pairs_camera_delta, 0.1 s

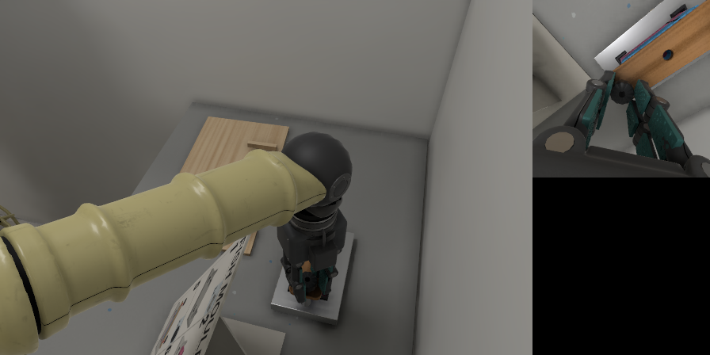R 64 152 711, 3 70 71, 94 -27 22, 28. Camera 711, -2 -70 -71

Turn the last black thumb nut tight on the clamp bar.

position x=+1 y=+0 z=+1 rotation rx=+0.7 ry=+18.2 rz=+18.5 grip=-12
